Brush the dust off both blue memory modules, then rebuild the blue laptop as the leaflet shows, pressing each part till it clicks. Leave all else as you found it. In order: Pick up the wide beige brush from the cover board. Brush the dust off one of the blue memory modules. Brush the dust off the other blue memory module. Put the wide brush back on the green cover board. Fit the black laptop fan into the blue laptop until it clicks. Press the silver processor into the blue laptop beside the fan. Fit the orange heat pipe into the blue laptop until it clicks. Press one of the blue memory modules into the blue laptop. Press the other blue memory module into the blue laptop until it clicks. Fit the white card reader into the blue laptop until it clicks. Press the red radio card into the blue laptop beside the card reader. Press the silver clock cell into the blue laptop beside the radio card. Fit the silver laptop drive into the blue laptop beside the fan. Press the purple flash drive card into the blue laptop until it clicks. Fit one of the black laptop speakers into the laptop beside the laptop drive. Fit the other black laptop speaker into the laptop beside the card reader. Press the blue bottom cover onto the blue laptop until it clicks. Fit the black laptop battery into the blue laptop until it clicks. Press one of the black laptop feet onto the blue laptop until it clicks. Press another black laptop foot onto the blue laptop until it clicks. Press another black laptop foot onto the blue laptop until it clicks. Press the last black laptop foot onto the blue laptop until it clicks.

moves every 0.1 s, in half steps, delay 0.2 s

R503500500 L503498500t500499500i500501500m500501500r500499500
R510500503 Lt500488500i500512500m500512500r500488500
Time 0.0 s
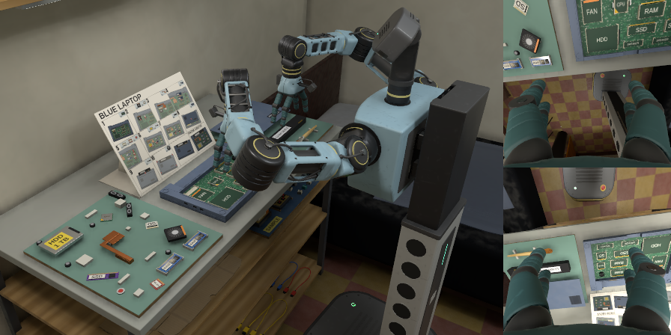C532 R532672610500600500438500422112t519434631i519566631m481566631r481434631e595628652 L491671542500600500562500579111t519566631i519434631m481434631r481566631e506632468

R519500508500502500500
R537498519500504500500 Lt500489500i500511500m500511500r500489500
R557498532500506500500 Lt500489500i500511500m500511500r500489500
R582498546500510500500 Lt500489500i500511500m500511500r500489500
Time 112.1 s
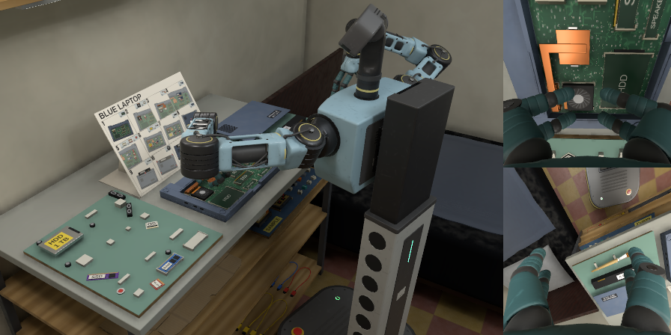C532 R589672655500600500416500446112t519434631i519566631m481566631r481434631e660645659 L465715565500600502586501449028t519522609i519478609m481478609r481522609e474647489

L461500316496502501500e624582379
L461500316e628576401
L461500316e626570422
L461500316
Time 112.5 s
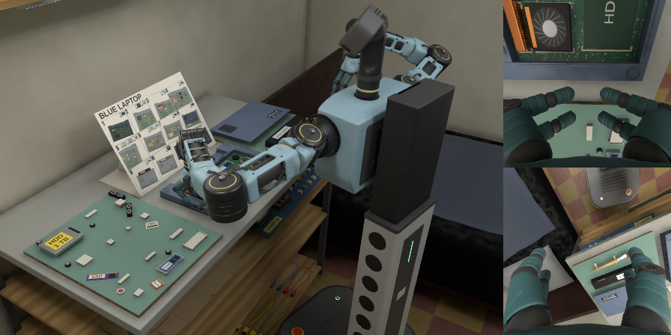C532 R589672654500600500416500446112t519434631i519566631m481566631r481434631e660645659 L459715538500600502586501448028t519523609i519478609m481478609r481522609e492660468

L463502322
L465502331
L470502347e566516478
L474502367e549512485
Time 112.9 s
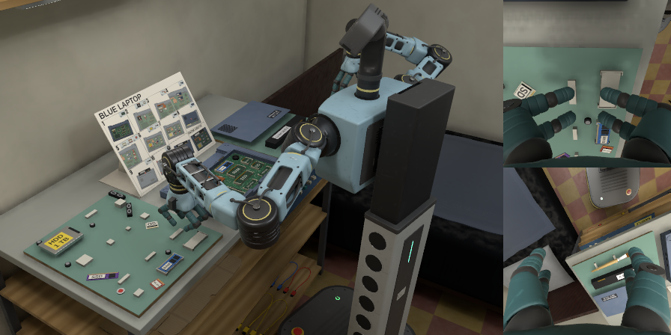C532 R589672654500600500416500446112t519434631i519566631m481566631r481434631e660645659 L452715512500600501585501448028t519523609i519478609m481478609r481522609e509667460

L478506389e536510491
L482508410e525504493
L487514437497500500500e515502496
L493516460
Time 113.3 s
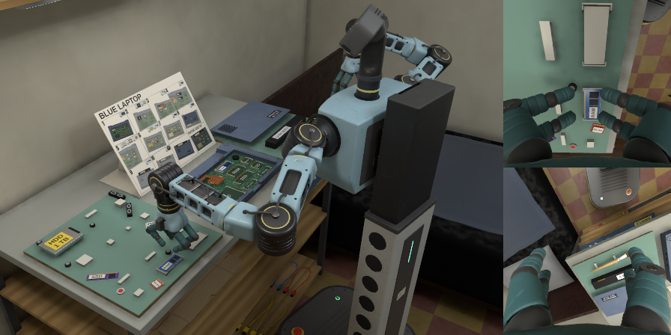C532 R589672654500600500416500446112t519434631i519566631m481566631r481434631e660645659 L448716492500600501585500448028t519523609i519478609m481478609r481522609e516668458

L496514478
hold
hold
hold
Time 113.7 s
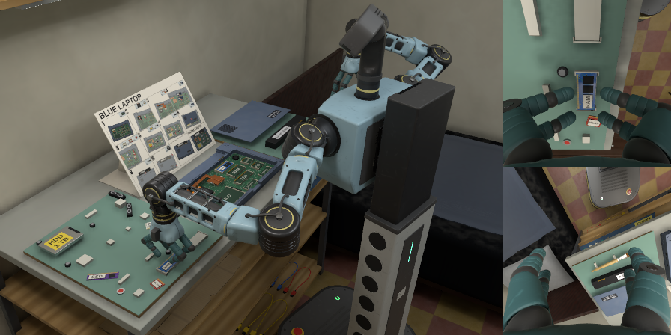C532 R589672654500600500416500446112t519434631i519566631m481566631r481434631e660645659 L447718489500600500585500448028t519523609i519478609m481478609r481522609e517668457

hold
L503506500
L501514502
L501524502
L500528500
L500528500
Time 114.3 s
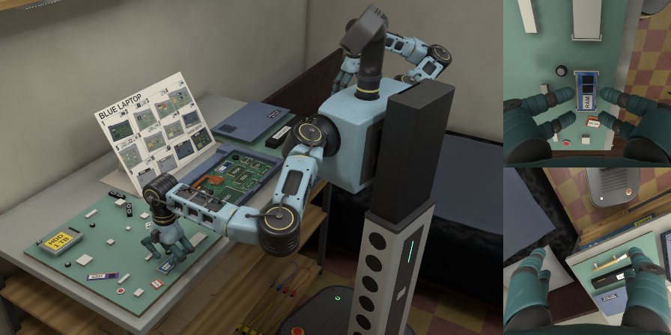C532 R589672654500600500416500446112t519434631i519566631m481566631r481434631e660645659 L447720489500600500585500448028t519523609i519478609m481478609r481522609e517668457

L500522500
hold
hold
hold
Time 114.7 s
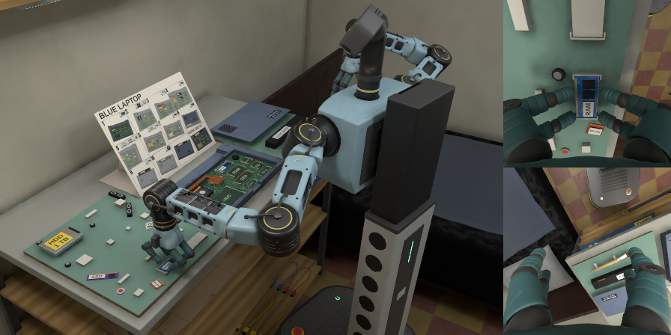C532 R589672654500600500416500446112t519434631i519566631m481566631r481434631e660645659 L447724489500600500585500448028t519523609i519478609m481478609r481522609e516668457

hold
Lt500495500i500505500m500505500r500495500
hold
Lt500495500i500505500m500505500r500495500
Lt500497500i500505500m500505500r500495500
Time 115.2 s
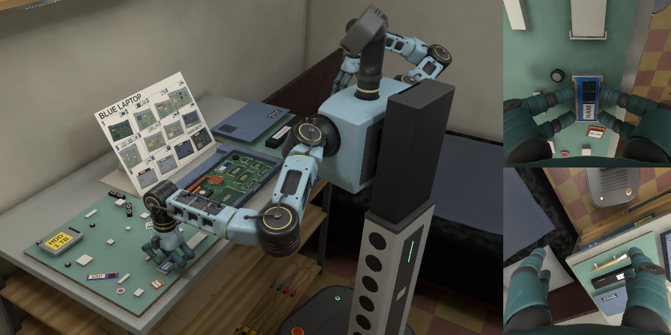C532 R589672654500600500416500446112t519434631i519566631m481566631r481434631e660645659 L447724489500600500585500448024t519520609i519479609m481479609r481521609e516668457

Lt500501500i500499500m500499500r500495500
Lt500498499i500503499m500503499r500497499
Lt500496497i500506496m500506496r500494496
Lt500494496i500509494m500509494r500492494
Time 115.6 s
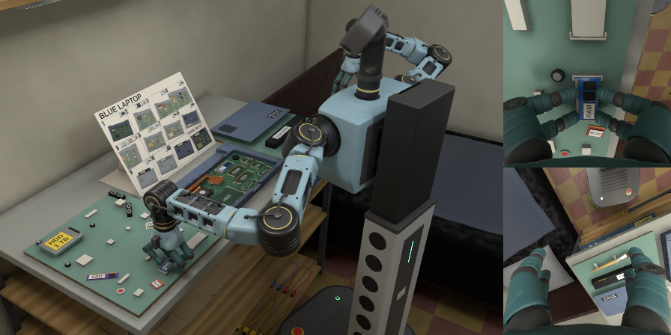C532 R589672654500600500416500446112t519434631i519566631m481566631r481434631e660645659 L447724489500600500585500448018t519517609i519482609m481482609r481517610e517668457

Lt500495497
Li500509495m500509495
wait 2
L502490499
L502480503
L509466521
L518460547e494502502
L530464583e484500505
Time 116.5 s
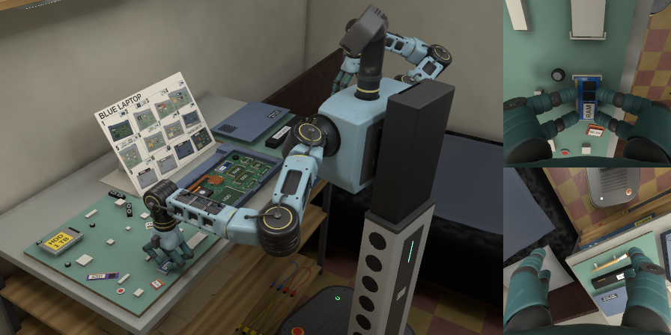C532 R589672654500600500416500446112t519434631i519566631m481566631r481434631e660645659 L447722489500600500585500448018t519517608i519482609m481482609r481517609e516668457

L541474614e472502509
L551484640500500500500e457494513
L556492656e439492522
L559496664
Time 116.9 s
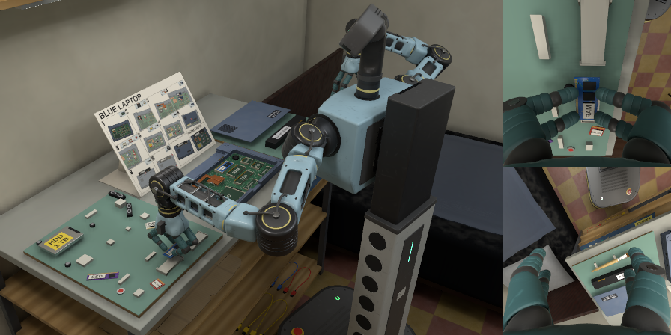C532 R589672654500600500416500446112t519434631i519566631m481566631r481434631e660645659 L452717504500600499585500448018t519517608i519482609m481482609r481517609e513668458

L560498668
L561500667
L561500667
L564500667
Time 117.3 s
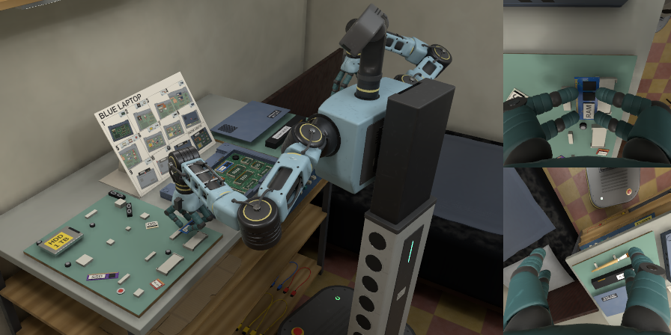C532 R589672654500600500416500446112t519434631i519566631m481566631r481434631e660645659 L459717525499600499586500448018t519517608i519482609m481482609r481517609e500664464

L564500667
L564502667
L564502667503498498500
L562502668
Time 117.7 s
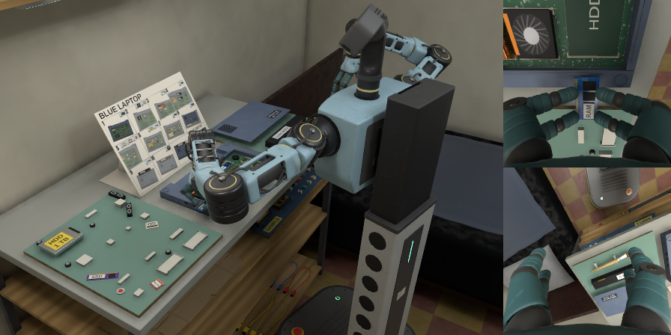C532 R589672655500600500416500446112t519434631i519566631m481566631r481434631e660645659 L468717550499600498586500448018t519517608i519482609m481482609r481517609e480652479

L564500667
L561500660
L558500649504500499500e474466668
L551502634
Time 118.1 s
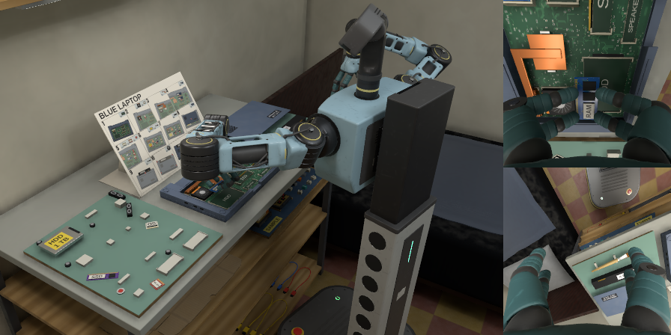C532 R589672655500600500416500446112t519434631i519566631m481566631r481434631e660645659 L477717575500600498586499449018t519517608i519482609m481482609r481517609e468643506

L545506616
L536510598
L529514578
L520518553
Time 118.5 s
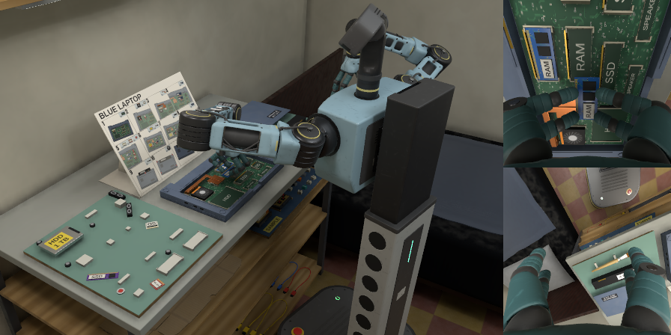C532 R590672655500600500416500446112t519434631i519566631m481566631r481434631e660645659 L485718597500600499586500449018t519517608i519482609m481482609r481517609e467640527

L511520532
hold
hold
L502504499
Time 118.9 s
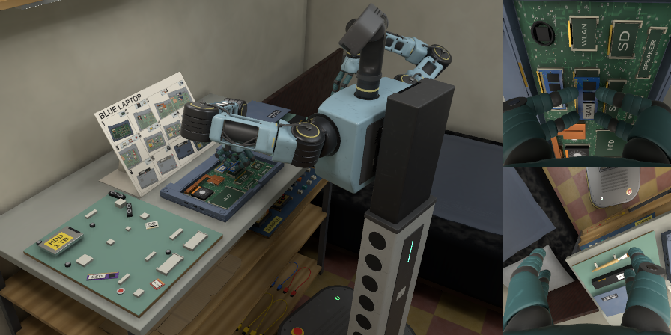C532 R590672655500600500416500446112t519434631i519566631m481566631r481434631e660645659 L487720604500600499586500449018t519517608i519482609m481482609r481517609e468641534

hold
hold
hold
hold
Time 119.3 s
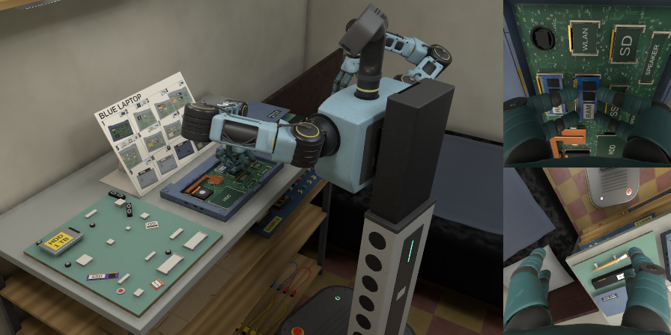C532 R590672655500600500416500446112t519434631i519566631m481566631r481434631e660645659 L487721604500600500586500449018t519517608i519482609m481482609r481517609e468641534

L500502497
L501506494
L501510494
L501512494
L500514497
L500514497
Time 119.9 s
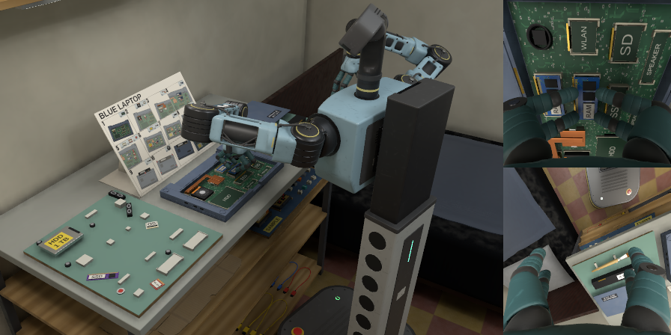C532 R590672655500600500416500446112t519434631i519566631m481566631r481434631e660645659 L487723604500600500586500449018t519517608i519482609m481482609r481517609e468642534

L500514497
L502514499
L502518499
L500522497
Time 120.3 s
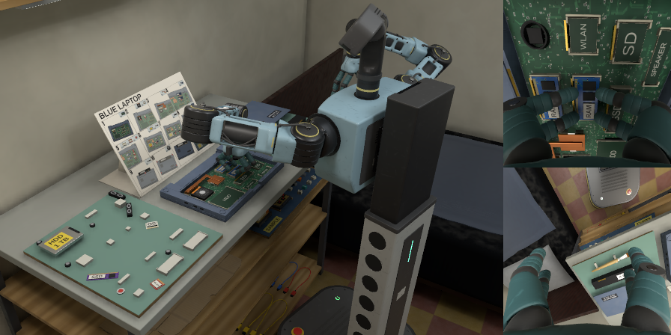C532 R590672655500600500416500446112t519434631i519566631m481566631r481434631e660645659 L487724604500600500586500449018t519517608i519482609m481482609r481517609e468643534

L500526497r500492496
L500528497
hold
hold
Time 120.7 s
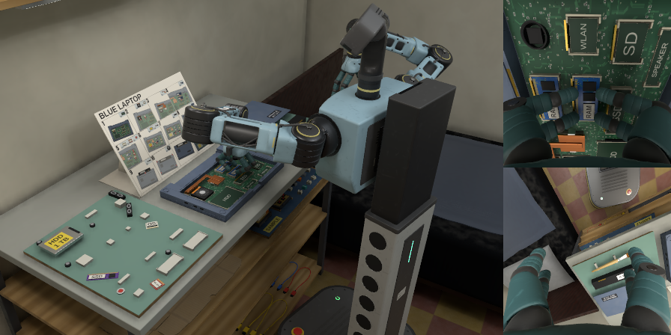C532 R590672654500600500416500446112t519434631i519566631m481566631r481434631e660645659 L487724604499600501586501449018t519517608i519482608m481482608r481517608e468643535

hold
L502514499t500497499i500505498m500505498r500495498
L500500497t500499500i500501500m500501500r500499500e501492502
L497476492499496498500t500502500i500498500m500498500r500502500
L488452481497490500500t500503500i500497500m500497500r500503500
L465440451498472501500
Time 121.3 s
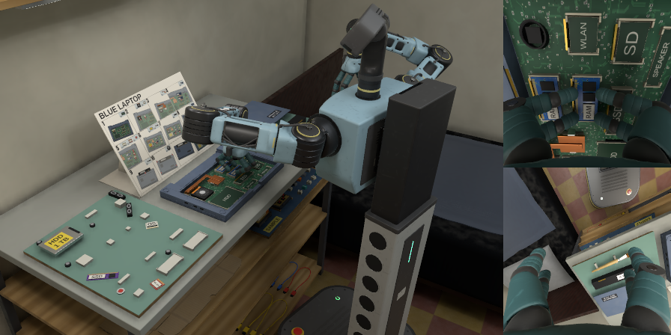C532 R590672655500600500416500446112t519434631i519566631m481566631r481434631e660645659 L487724603500600500586500449019t519517608i519482608m481482608r481517608e468643534

L443444418497450502500t500502500r500503500
L420462388494420502500t500502501i500499501m500499501r500502501
L403480372490396500500i500499501e504502376
L396492363487378500500r500501501e511510376
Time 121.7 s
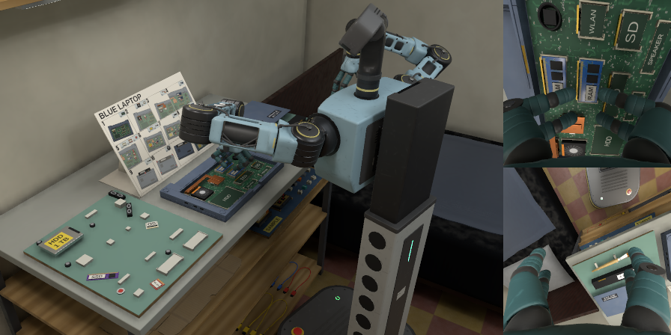C532 R590672655500600500416500446112t519434631i519566631m481566631r481434631e660645659 L482717597499600499593500463024t519520608i519479608m481479608r481520608e467640523

L393498358486368498500e519516380
L394498357486364498500
L393500355486362495500
L393500355488362494500
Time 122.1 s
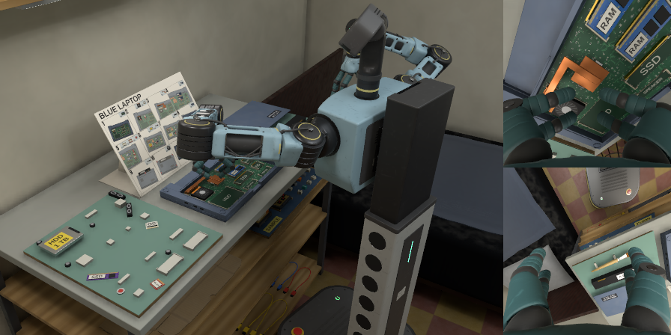C532 R589672655500600500416500446112t519434631i519566631m481566631r481434631e660645659 L464715574503600494595499531026t519521609i519479609m481479609r481521609e469642503

L394502357488362491500
L399502363490364490500
L407502370492364489500
L416504383494370489500
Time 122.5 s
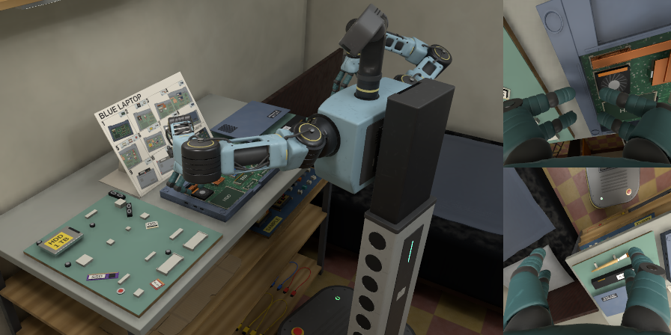C532 R589672655500600500416500446112t519434631i519566631m481566631r481434631e660645659 L450715556511599494559498581026t519521609i519479609m481479609r481521609e474648489

L427506397496380491500
L440510415497404492500
L452514431498428494500
L468518454
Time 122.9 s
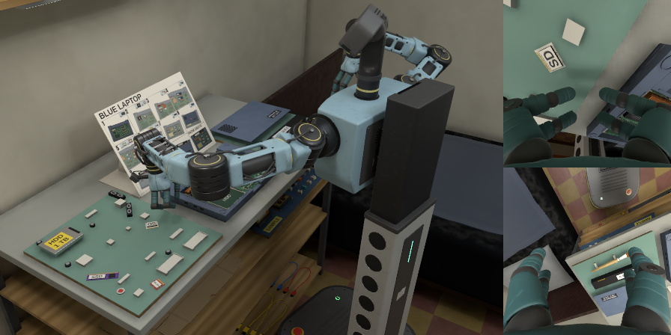C532 R589672654500600500416500446112t519434631i519566631m481566631r481434631e660645659 L437716538520598503490499600026t519521609i519479609m481479609r481521609e479651482

L481518472500478500500
L492514486
hold
hold
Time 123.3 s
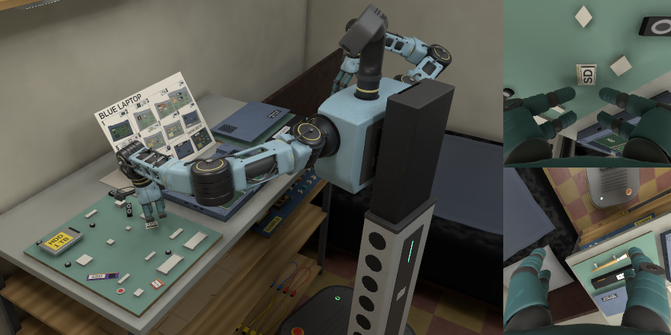C532 R589672654500600500416500446112t519434631i519566631m481566631r481434631e660645659 L432718532521598506473500596026t519521609i519479609m481479609r481521609e479652480

hold
hold
L501506502
L500514503
L500524503497500500500
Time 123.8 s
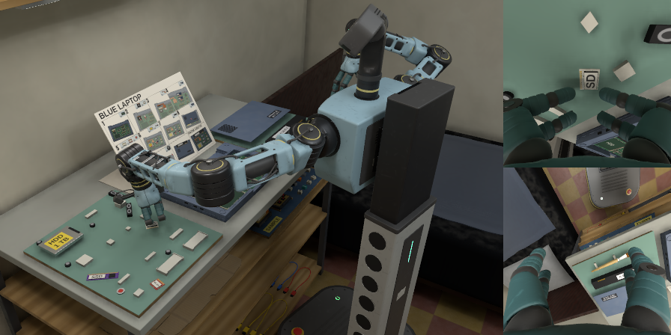C532 R589672654500600500416500446112t519434631i519566631m481566631r481434631e660645659 L432719532520598506472499596026t519521609i519479609m481479609r481521609e480652480

L500528503
L501528502
L503522500
hold
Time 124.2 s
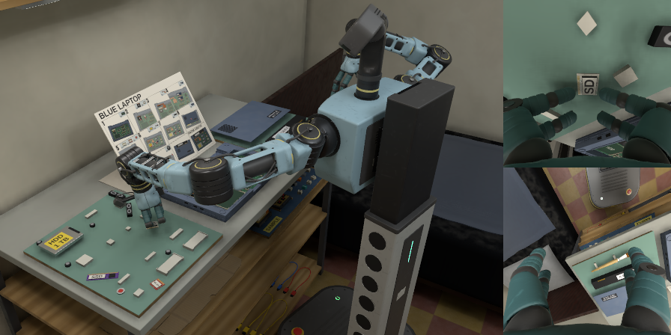C532 R589672655500600500416500446112t519434631i519566631m481566631r481434631e660645659 L432723532520598505472501596026t519521609i519479609m481479609r481521609e478652482

hold
hold
hold
L502500499t500495500i500505500m500505500r500495500
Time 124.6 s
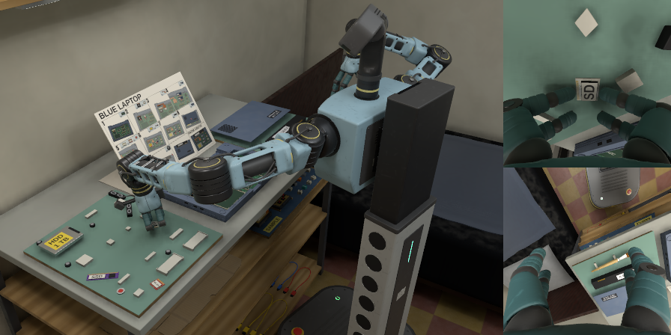C532 R589672654500600500416500446112t519434631i519566631m481566631r481434631e660645659 L432725532520598505472501596025t519521609i519479609m481479609r481521609e478652482

hold
Li500505500m500505500
Lt500501500i500499500m500505500r500495500
Li500499500m500505500r500495500
Lt500498499i500503498m500502499r500498499
Lt500496499i500506498m500502498r500498498
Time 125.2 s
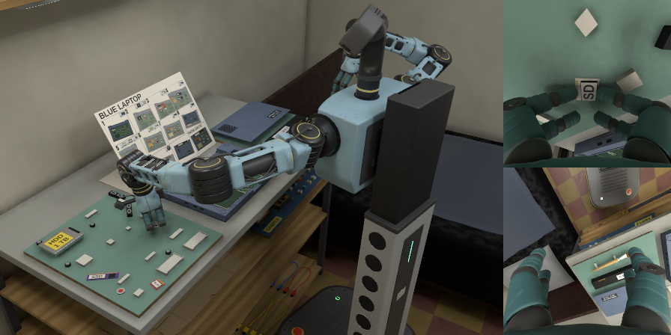C532 R589672655500600500416500446112t519434631i519566631m481566631r481434631e660645659 L432725532520598505472501596021t519519609i519481609m481485609r481515609e478652482

Li500505498
Lt500496499i500505498
Lm500501499r500499499
Lt500497499i500505498m500502499r500498499
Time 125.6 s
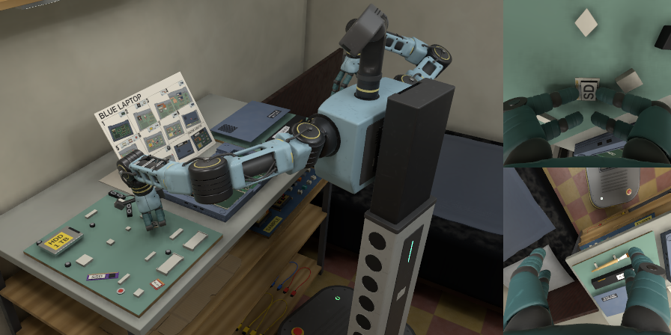C532 R589672655500600500416500446112t519434631i519566631m481566631r481434631e660645659 L432725532520598505472501596017t519516608i519483608m481487607r481513607e478652482

Lt500496498i500506497
Li500507497m500503499r500497499
L502500499
L502492499t500495498i500508496m500503499r500497499
L504480502500502500500t500494497i500509495m500503498r500497498
L514462512500508500500
L529448528500520500500t500495498i500507497m500499501r500500501
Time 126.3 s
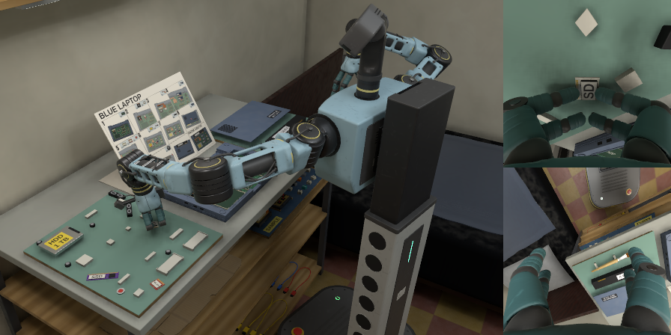C532 R589672655500600500416500446112t519434631i519566631m481566631r481434631e660645659 L432724532520598505472501596016t519516609i519483609m481492605r481508605e478652482

L553450557500540500500t500497499i500505498m500497503r500503503
L577460582502560499500i500506497m500497502r500503502
L597476605502582499500t500496498i500507496m500499501r500501501
L609486618502598499500i500508495m500501499r500499499e468474557
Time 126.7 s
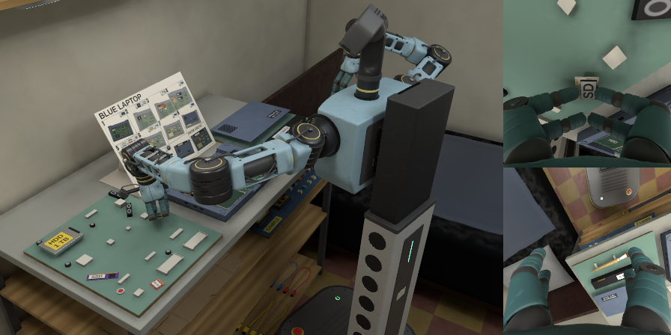C532 R589672654500600500416500446112t519434631i519566631m481566631r481434631e660645659 L438717539520598502488501599016t519516609i519483609m481490607r481510607e478651482

L617494625500608497500t500495497m500502498e458468577
L622496628500612497500i500509494m500503498r500498498e456464594
L625498629500616497500t500494496i500510494r500497498e456462614
L625500629502616499500
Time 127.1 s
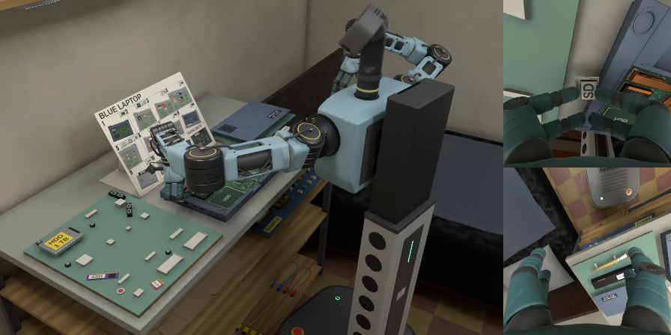C532 R589672655500600500416500446112t519434631i519566631m481566631r481434631e660645659 L454716557519598491539501592016t519516609i519483609m481491606r481509606e473647492

L625500629502616499500t500493496i500511493m500502499
L625500629500616497500
L625500629500618497500
L624502627500618497500e504482668
